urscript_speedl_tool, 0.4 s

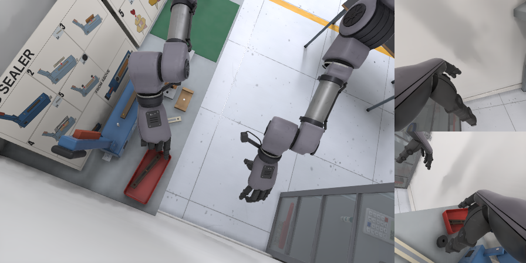R 11 699 172, -6 98 -17, 31 -15 -94, 61, tips 15 -6 124, 25 98 127, 5 43 74, -11 40 66, -27 38 59. L 298 777 76, 0 100 0, 10 0 99, 96, tips 15 12 123, 26 -105 124, 5 -106 125, -16 -106 122, -40 -102 103. Base. Camera 774, 17 95 28, 98 -18 0

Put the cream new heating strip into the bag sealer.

speedl(in_tool([0.062, -0.131, -0.004, 0.03, 0.00, 0.38]), a=5) # right
rq_move(149) # right
set_thumb([0.003, 0.034, -0.032]) # right
set_index([0.000, -0.025, -0.005]) # right
set_middle([0.000, 0.000, 0.000]) # right
set_ring([0.000, 0.000, 0.000]) # right
set_little([0.000, 0.000, 0.000]) # right
speedl(in_tool([0.000, 0.000, 0.000, 0.00, 0.00, 0.00]), a=5) # left
rq_move(0) # left
set_thumb([0.000, 0.000, 0.000]) # left
set_index([0.000, 0.000, 0.000]) # left
set_middle([0.000, 0.000, 0.000]) # left
set_ring([0.000, 0.000, 0.000]) # left
set_little([0.000, 0.000, 0.000]) # left
set_base([0.000, 0.000, 0.000])
